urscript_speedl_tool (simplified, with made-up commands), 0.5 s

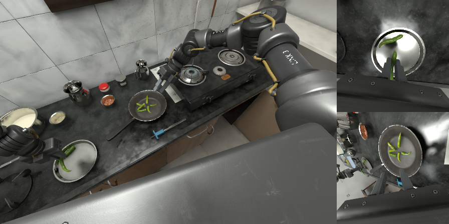R -51 530 473, -56 76 -33, 66 65 38, 36. L -478 595 141, 2 100 1, 90 -2 44, 11. Base. Head -17 58. Camera 682, 0 85 53, 100 0 0

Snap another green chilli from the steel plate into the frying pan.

right: speedl(in_tool([-0.007, -0.016, -0.004, 0.19, 0.01, -0.01]), a=5)
right: rq_move(171)
left: speedl(in_tool([0.042, 0.181, -0.047, -0.36, -0.09, -0.66]), a=5)
left: rq_move(233)
set_base([0.000, 0.000, 0.000])
set_head([0.00, 0.00])
